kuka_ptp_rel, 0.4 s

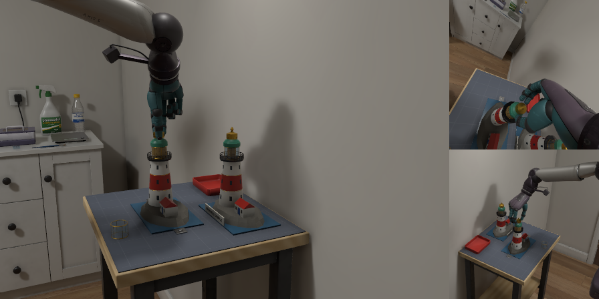R joints 26 45 31 72 17 64 -90, 614 39 190, 0 -1 -100, 18 98 -1, 32, tips 15 23 124, 23 70 125, 6 70 125, -10 41 62, -22 40 57. Torso joints 660. Base. Camera 469 -854 346, 31 92 -22, 95 -32 1

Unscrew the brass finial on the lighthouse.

PTP_REL {A1 -13.53, A2 -12.02, A3 -15.54, A4 15.43, A5 0.85, A6 -26.90, A7 38.32}
GRIP(31.8)
SET_ring({ring_x 0.1, ring_y 0.1, ring_z 2.4})
SET_little({little_x 1.0, little_y -0.3, little_z 1.1})
